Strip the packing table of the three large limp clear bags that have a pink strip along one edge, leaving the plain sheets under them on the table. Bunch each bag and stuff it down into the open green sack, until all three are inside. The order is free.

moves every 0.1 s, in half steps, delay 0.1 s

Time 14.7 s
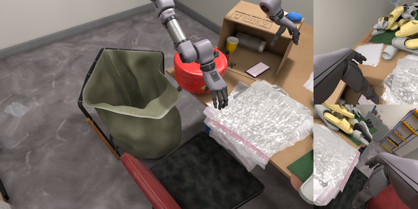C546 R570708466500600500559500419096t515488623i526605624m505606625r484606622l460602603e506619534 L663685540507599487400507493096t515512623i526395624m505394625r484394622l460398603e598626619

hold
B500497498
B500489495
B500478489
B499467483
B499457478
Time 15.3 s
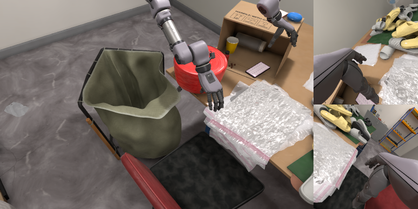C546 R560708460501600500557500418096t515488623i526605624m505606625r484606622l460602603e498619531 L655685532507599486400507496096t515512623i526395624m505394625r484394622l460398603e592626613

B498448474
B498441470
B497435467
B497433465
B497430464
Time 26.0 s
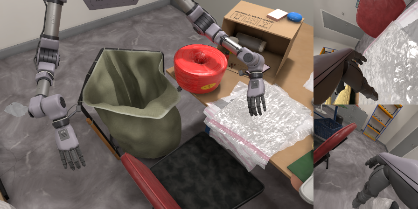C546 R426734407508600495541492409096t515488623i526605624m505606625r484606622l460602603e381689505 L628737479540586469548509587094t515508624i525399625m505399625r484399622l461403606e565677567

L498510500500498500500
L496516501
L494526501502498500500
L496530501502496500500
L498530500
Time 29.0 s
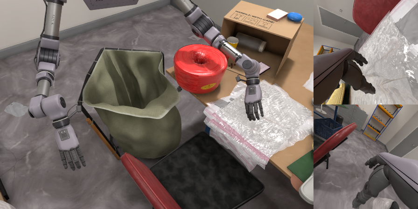C546 R426735407509600495542492409096t515488623i526605624m505606625r484606622l460602603e381689505 L627747479541586471546508588055t513481627i524415627m505409625r485406622l462408608e563677562

Lt504476490i498523495m500521498r501506500l501505502
Lt503485493i499517497m500519498r501507500l501504501
Lt501498497i499510497m500511499
Lt499513503i500499500m500502500r501511500l502510501
L498502502498502500500t499522505i501491501m500496502r501510500l502510500
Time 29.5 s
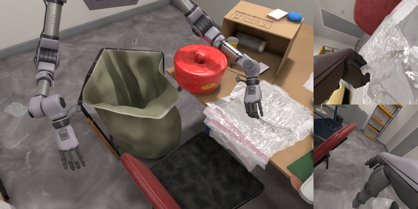C546 R426735406508600495541492409096t515488623i526605624m505606625r484606622l460602603e381689505 L627747479540586469547509588017t516462620i522432624m505428624r486413622l463413609e563677561

L498502502t499517504i500495501m500500501r501512500l502510500
Lt500517502i501491501m500497501r500503500l500502499
L500504502500500502500t501510501i500496500m500500499r500502500l500502500
Lt502510500i500496500m500499500r500499500
Lt502501500i500501500m500502500r500502500
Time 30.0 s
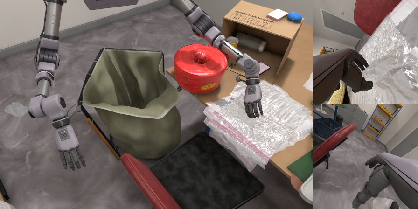C546 R426735406508600495541492409096t515488623i526605624m505606625r484606622l460602603e381689505 L627747479540586468547511587043t514482624i523423625m505425625r487424622l466423609e563676561

Lt502494499i500503500m500501500r500505500l501504500
L499504504498502500500t502481497i499509499m500504499l501505500
Lt503470493i499514497m500506498
Lt504469490i499516496m500508498r500503500l501503500
L498502500498500502500t503477491i499514496m500509498r500505500l501504500
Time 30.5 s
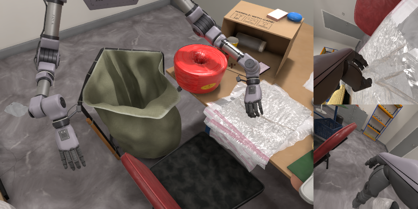C546 R426735407508600495542492409096t515488623i526605624m505606625r484606622l460602603e381689505 L627747479539586467548511587016t516463621i522433624m505430624r487429622l467429610e564676561

Lt502487495i499510498m500508499r501507500l501506500
Lt501490497i499510498m500507499r501506500l501506500
Lt501490497i499510498m500507499r500505500l501505500
Lt501488495i499511497m500507498r500505500l501504500
L498502500498502500500t501487494i499512496m500508498r500505500l501504500
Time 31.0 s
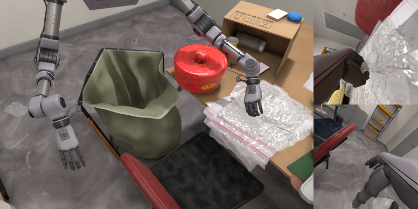C546 R426735407508600495542492409096t515488623i526605624m505606625r484606622l460602603e381689505 L627747479539586466548512587000t517453618i522439624m505437624r488436622l468436610e564676561

Li499512496r500505499
Lt501486494i499512496m500507498
Li499513496m500507498r500503499l500502500
L500502500m500507498r500503500
Lt502485493i499514495m500508498r500504500l500502500
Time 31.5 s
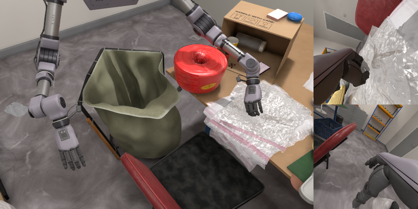C546 R426735407508600495542492409096t515488623i526605624m505606625r484606622l460602603e381689505 L627747479538586465549513586000t517453619i522440624m505439624r488440622l469440610e564675561

Lt502484492m500508497l500502500
L498498502i499515495m500508497
L498490500m500508497r500503499l500502500
L500476500t502483492
L502460498i499515494m500509497
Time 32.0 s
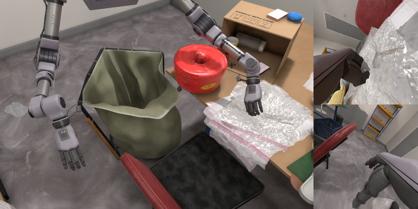C546 R426735407508600495542492409096t515488623i526605624m505606625r484606622l460602603e381689505 L627746479538586466549513586000t517454620i522440625m505441625r488443622l470443610e564676563

L502442498502500500500t502482491i499516494r500503500l500501500
L500428498504500499500t502482491
L497414497504504501500t502481491m500509496l500501500
L493406497500506502500l500501500
L487404499499510504500i499517493r500502499l500501500
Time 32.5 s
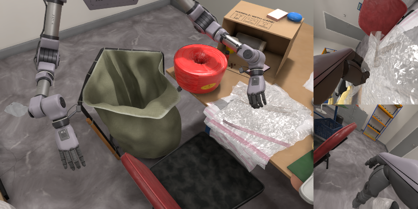C546 R426735407508600495542492409096t515488623i526605624m505606625r484606622l460602603e381689505 L626728479537587467550511586000t517453620i522440625m505441625r489445622l470444610e568675572

L482408500497512505500t502481490m500510496l500501500
L482416500497512505500
L486430501497510505500
L490448500497508505500t502480490i499518493r500502500l500501500
L492466500498506502500
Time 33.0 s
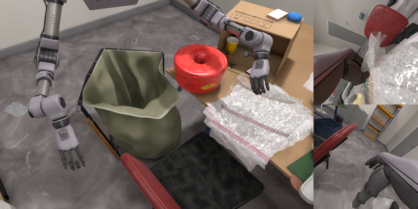C546 R426735407508600495542492409096t515488623i526605624m505606625r484606622l460602603e381689505 L622706478531587462557515581000t517453620i522440625m505441626r489445622l470445610e574668579

L494484499
hold
hold
hold
hold
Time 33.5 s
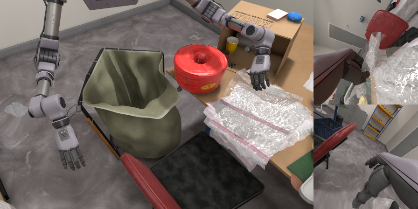C546 R426735407508600495542492409096t515488623i526605624m505606625r484606622l460602603e381689505 L621703478530587461559515580000t517453621i522440625m505441626r489446622l470446610e575667580

hold
hold
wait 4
L492500500498502502500
L482500502
L464498504498504502500
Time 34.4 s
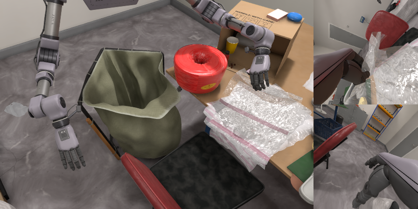C546 R426735407508600495542492409096t515488623i526605624m505606625r484606622l460602603e381689505 L619703478529587460559516579000t517453621i522440625m505441626r489446622l470446610e575667581

L447498503498506502500
L429500501499510504500
L415500502499512506500
L400498503498512509500
L389498506498514509500
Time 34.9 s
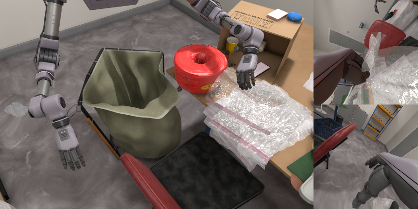C546 R426735407508600495542492409096t515488623i526605624m505606625r484606622l460602603e381689505 L600703479522588457565520574000t517453621i522440625m505441626r489446622l470446610e573669589

L383498509498514509500
L385500509498514509500
L386502513498514511500
L389504516499514513500
L390506520501514512500
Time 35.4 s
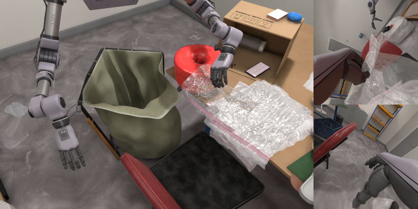C546 R426735407508600495542492409096t515488623i526605624m505606625r484606622l460602603e381689505 L570703482510588454571526565000t517453621i522440625m505441626r489446622l470446610e568674597

L391508524500514510500
L391510526500514510500
L392512530501514512500t502479489
L391514534501514514500
L392518538501514514500m500510495
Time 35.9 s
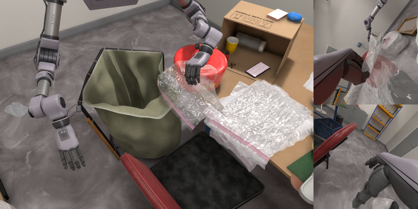C546 R426735407508600495542492409096t515488623i526605624m505606625r484606622l460602603e381689505 L541706489496589454576533556000t517453621i522440625m505442626r489446622l470446610e556684603

L398522541503514512500
L401526542505514511500
L402530546507514513500
L402532550507514513500
L408534557507512513500i499518493
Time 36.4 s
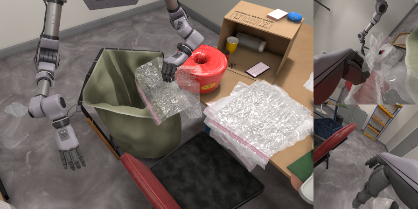C546 R426735407508600495542492409096t515488623i526605624m505606625r484606622l460602603e381689505 L514713501481589459578539548000t517453621i522440625m505442626r489446622l470446610e531695609

L415538561506510511500
L420540566506508509500
L424542572504506507500r500502499l500501500
L429542577
L436544583
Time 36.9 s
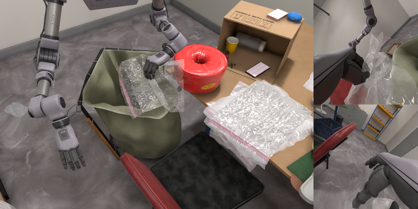C546 R426735407508600495542492409096t515488623i526605624m505606625r484606622l460602603e381689505 L493723519472589463578543545000t517454621i522441625m505442626r489447622l471447610e502694622

L441546585502500502500r500501500
L443548588
L445554586
L448560581
L454570571
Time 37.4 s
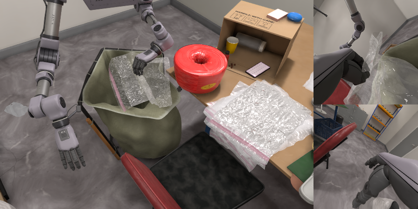C546 R426735407508600495542492409096t515488623i526605624m505606625r484606622l460602603e381689505 L478737541472589464578543546000t517454621i522441625m505442626r489447622l471447610e481681637

L461578564502500500500
L469588556503502497500
L473594547503502495500
L479602537503502493500
L484606528505502493500
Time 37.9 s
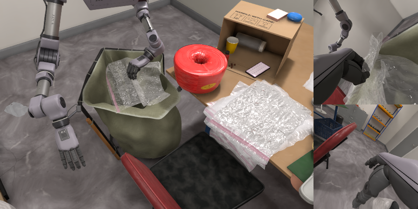C546 R426735407508600495542492409096t515488623i526605624m505606625r484606622l460602603e381689505 L470760555474590465579540546000t517454621i522441625m505442626r489447622l471447610e478678639

L488612521504504491500
L491612516504502489500
L494614511503502487500
L495614507505502487500
L497614503505502487500
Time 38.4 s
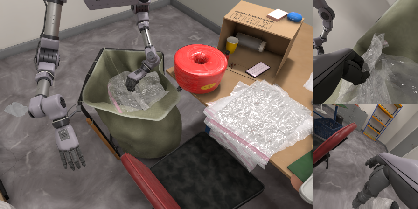C546 R426735407508600495541492409096t515488623i526605624m505606625r484606622l460602603e381689505 L468789559482593469584531545000t517453621i522441626m505442625r489447622l471447610e481687628

L498614502507502484500
L498606502507502484500
L498596502507502486500
L498578502506500489500
L500564500504500489500
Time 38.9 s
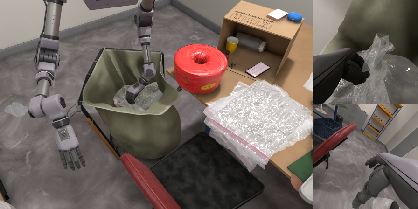C546 R426735407508600495541492409096t515488623i526605624m505606625r484606622l460602603e381689505 L468816560494596473587519545000t517453621i522440626m505442625r489448622l471447610e488698609

L498544500505502493500
L498528502503502495500m500510496
L500514502t501489494i499511495m500505497r500496500l499495500
Lt499508501i500499499m500495499r499489500l498490500
Lt499521504i501491500m500489500r499484500l497486500
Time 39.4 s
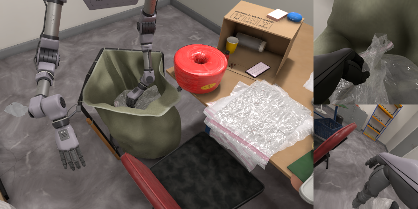C546 R426735407508600495542492409096t515488623i526605624m505606625r484606622l460602603e381689505 L468823560498597474588514545000t516454621i522440625m505441625r488444622l470443610e491701601

L498500500t498524504i501489500m500489500r499490500l498490500
Lr499492500l498493500
Lt499507500l499495500
Lt500501500i500499500
hold
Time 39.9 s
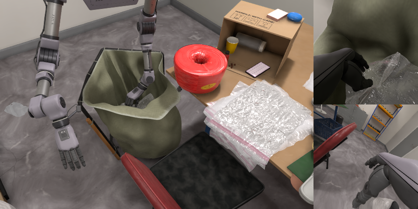C546 R426735407508600495542492409096t515488623i526605624m505606625r484606622l460602603e381689505 L468823560497597474588514545032t515477624i523429625m505430625r487430622l467430610e491701601

hold
hold
hold
hold
hold
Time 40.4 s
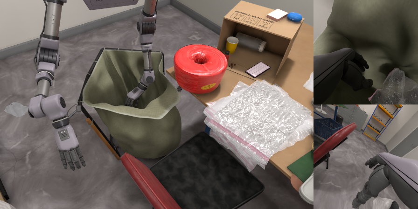C546 R426735407508600495542492409096t515488623i526605624m505606625r484606622l460602603e381689505 L468823560497597474588514545032t515476625i523430625m505430625r487430622l467429610e491701601

hold
hold
hold
hold
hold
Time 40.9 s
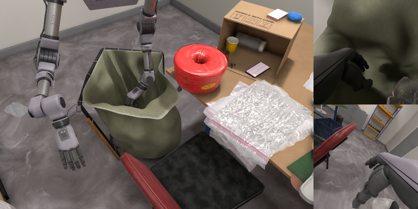C546 R426735407508600495542492409096t515488623i526605624m505606625r484606622l460602603e381689505 L468823560497597474588514545032t515476625i523430625m505430625r487430622l467429610e491701601

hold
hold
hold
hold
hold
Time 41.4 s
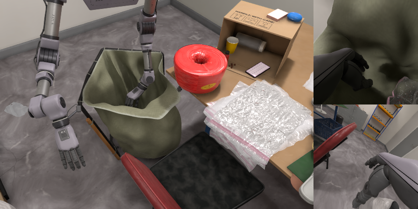C546 R426735407508600495542492409096t515488623i526605624m505606625r484606622l460602603e381689505 L468823560497597474588514545032t515476625i523430625m505430625r487430622l467429610e491701601

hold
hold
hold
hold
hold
L500492500t500503500i500498500m500498500r500497500l499497500
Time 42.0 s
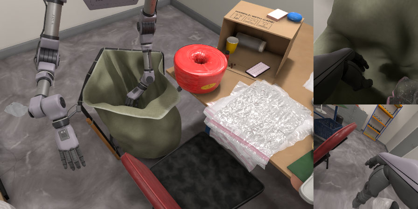C546 R426735407508600495542492409096t515488623i526605624m505606625r484606622l460602603e381689505 L468823560497597474588514545032t515476625i523430625m505430625r487430622l467429610e491701601

L500480500498500502500t500502500i500499500m500499500r500498500l500498500
L500464500497498507500t500505500i500496500m500495500r500495500l499495500
L500448500498498509500t500501500i500499500m500499500r500499500l500499500
L502430502496500511500t500504500i500496500m500496500r500496500l499496500
L500414502494500511500t500506500i501494500m500494500r499494500l499495500
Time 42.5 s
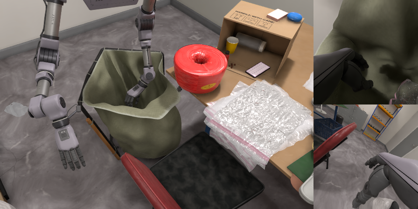C546 R426735407508600495542492409096t515488623i526605624m505606625r484606622l460602603e381689505 L468814560493596473587519545038t515480625i523427625m505426625r487426622l466425610e486696613

L502400500495498513500t500509500i501491500m500491500r499491500l498493500
L502390498495498515500t500511500i501489500m500489500r499489500l498490500
L503388497495498515500t500512500i501489500m500489500r499489500
L505386495495498513500t500512500i501489500m500489500r499489500l498492499
L507386492495498513500t500512500i501489500m500489500r499489500l498492497
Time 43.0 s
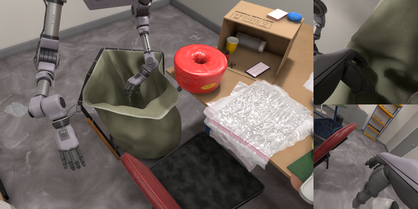C546 R426735407508600495542492409096t515488623i526605624m505606625r484606622l460602603e381689505 L468787559482593469583531545066t515494625i524412625m505412625r486412622l464413610e480685631

L506390489496498511500t500511500i501492501m500489500r499489500l498489496
L510390481496498511500t501508500i501492500m500492500r499492500
L513392475496498509500m500495500
L517396468495498507500
L520398461495498507500
